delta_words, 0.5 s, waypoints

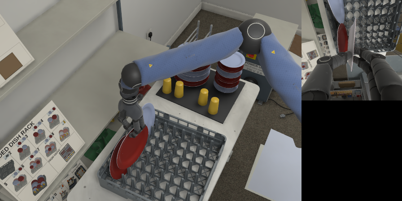R -94 1125 814, -2 100 -10, 81 -4 -58, 0, tips 0 -10 175, 15 10 178, -15 9 178. Base. Camera 2219, -1 75 66, 100 1 0

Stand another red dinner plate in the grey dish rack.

R left 17 down 5 near 14 tipaway 1 ccw 8 tipleft 1t500521489i500479490m500478489 B500500500
